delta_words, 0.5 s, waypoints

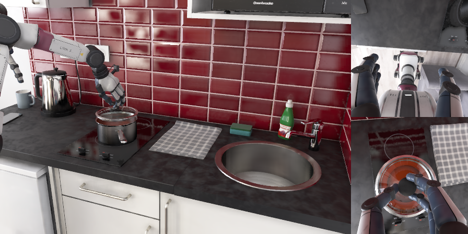R -241 417 1295, 28 89 37, 90 -10 -43, 34, tips 0 -31 144, 23 3 147, 0 21 146, -23 3 142. L -643 291 1200, 0 100 0, 94 0 -35, 126, tips 0 76 145, 23 -74 147, 0 -74 147, -23 -74 147. Camera 587, 1 35 94, 100 -2 0

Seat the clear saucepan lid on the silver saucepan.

R left 1 down 25 tipaway 0 close 14t500521494i500482490m500481492r500498499 L right 0
